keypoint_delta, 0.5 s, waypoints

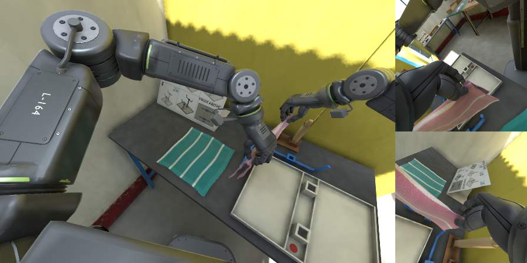R 306 364 358, 0 100 0, -69 0 73, 3, tips 14 34 103, 18 50 106, 3 49 105, -10 44 102, -23 45 92. L 149 363 208, 0 100 0, -69 0 73, 4, tips 14 -33 103, 18 -50 105, 3 -50 105, -11 -44 102, -23 -46 92. Base. Camera 611, 0 77 64, 100 0 0

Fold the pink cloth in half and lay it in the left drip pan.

R557516433499501505502501496t500508497i499493498m500497499r500500500l500500500 L573517416503500496499500506t500493498i499506498m500503499r500500500l500500500 B500500500
